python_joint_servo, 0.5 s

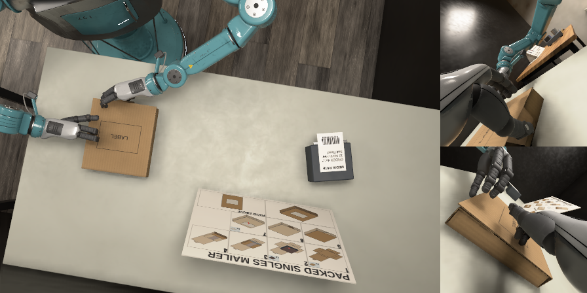R joints 66 66 -60 123 86 -35 -12, 487 -144 29, 19 33 -93, 46 80 38, 0, tips 64 95 80, 23 72 101, 5 75 110. L joints 107 43 -113 121 13 8 67, 415 -27 54, 4 -60 -80, -5 80 -60, 61, tips 15 -8 124, 21 -85 126, 4 -84 125. Torso joints 199. Base. Camera 723 210 1160, -7 2 -100, 29 96 0
right.servo_j([1.150, 1.147, -1.048, 2.155, 1.494, -0.618, -0.212])
right.gripper.move(0.000)
right.move_thumb(0.064, 0.095, 0.080)
right.move_index(0.023, 0.072, 0.101)
right.move_middle(0.005, 0.075, 0.110)
left.servo_j([1.873, 0.746, -1.974, 2.114, 0.229, 0.134, 1.161])
left.gripper.move(0.061)
left.move_thumb(0.015, -0.008, 0.124)
left.move_index(0.021, -0.085, 0.126)
left.move_middle(0.004, -0.084, 0.125)
torso.move(0.199)
base.move(0.000, 0.000, 0.000)

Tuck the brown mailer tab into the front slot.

right.servo_j([1.152, 1.144, -1.048, 2.157, 1.489, -0.624, -0.205])
right.move_thumb(0.065, 0.095, 0.080)
right.move_middle(0.005, 0.076, 0.109)
left.servo_j([1.911, 0.729, -1.995, 2.104, 0.236, 0.134, 1.179])
left.move_thumb(0.012, -0.009, 0.124)
left.move_middle(0.004, -0.085, 0.125)
